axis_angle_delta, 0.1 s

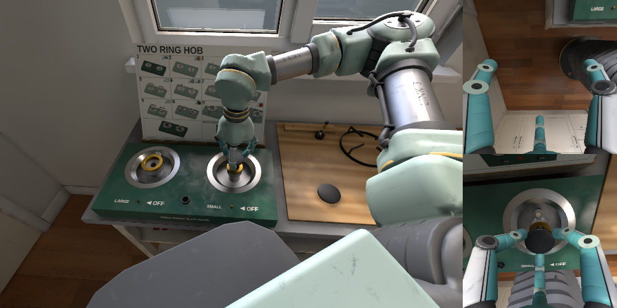R 427 -203 123, 0 0 -100, -89 -45 0, 47, tips 0 -32 146, 28 14 146, -27 15 146. L 419 370 286, 0 0 -100, 0 -100 0, 142, tips 0 82 147, 71 -41 147, -71 -41 147. Base. Head -25 49. Camera 96 -33 561, 59 -28 -75, -43 -90 0

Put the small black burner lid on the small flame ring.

right position: 0.0 0.0 -0.6; rotation: -0.86 0.51 -0.01 0.3; gripper: 3.2; thumb: 0.0 0.7 -0.2; index: -1.0 -0.6 -0.3; middle: 0.8 -0.5 -0.3
left position: 0.0 0.0 0.0; rotation: 0.98 -0.21 -0.06 0.1
base: 0.0 0.0 0.0
